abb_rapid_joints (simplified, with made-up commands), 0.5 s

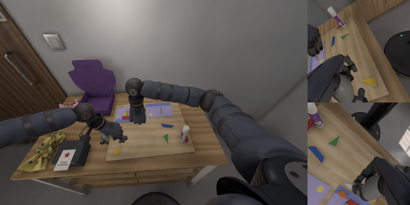R joints 70 25 -74 98 75 -100 -99, 509 -84 145, 56 -11 -82, -81 17 -57, 0, tips 15 34 124, 17 50 125, 6 45 67, -10 41 59, -22 41 54. L joints 85 37 -104 105 99 -57 -31, 427 81 100, -7 24 -97, 11 97 23, 27, tips 16 -17 107, 17 -76 108, 6 -43 74, -10 -40 66, -21 -39 59. Torso joints 700. Base. Camera 128 -25 634, 67 -22 -71, -32 -95 0
T_ROB_R: MoveAbsJ [69.7,24.8,-73.6,98.1,75.1,-99.6,-98.8], v10, fine, tool0;
T_ROB_R: g_MoveTo 0.0;
T_ROB_R: Set_thumb [14.9,34.1,124.4];
T_ROB_R: Set_index [16.8,49.9,125.1];
T_ROB_R: Set_middle [6.4,44.6,66.8];
T_ROB_R: Set_ring [-9.7,41.0,59.4];
T_ROB_R: Set_little [-21.6,40.5,54.1];
T_ROB_L: MoveAbsJ [85.5,37.1,-103.6,105.4,98.8,-56.7,-31.2], v10, fine, tool0;
T_ROB_L: g_MoveTo 27.1;
T_ROB_L: Set_thumb [16.4,-17.5,106.8];
T_ROB_L: Set_index [16.5,-75.7,107.7];
T_ROB_L: Set_middle [6.2,-43.5,74.3];
T_ROB_L: Set_ring [-9.6,-39.8,66.4];
T_ROB_L: Set_little [-21.4,-39.4,59.1];
Set_torso [699.6];
Set_base [0.0,0.0,0.0];

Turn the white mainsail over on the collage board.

T_ROB_R: MoveAbsJ [64.5,37.6,-80.9,109.6,60.2,-82.0,-132.0], v150, fine, tool0;
T_ROB_R: Set_thumb [15.9,40.6,123.1];
T_ROB_R: Set_index [17.7,48.9,124.4];
T_ROB_R: Set_middle [6.4,44.6,66.7];
T_ROB_R: Set_ring [-9.7,41.1,59.1];
T_ROB_R: Set_little [-21.2,40.2,54.4];
T_ROB_L: MoveAbsJ [74.2,33.4,-99.0,91.7,113.1,-69.0,-87.4], v150, fine, tool0;
T_ROB_L: g_MoveTo 27.0;
T_ROB_L: Set_thumb [16.3,-17.3,106.8];
T_ROB_L: Set_index [16.7,-76.5,107.6];
T_ROB_L: Set_middle [6.2,-43.5,74.4];
T_ROB_L: Set_ring [-9.7,-39.8,66.5];
T_ROB_L: Set_little [-21.2,-39.5,59.1];
Set_torso [698.2];
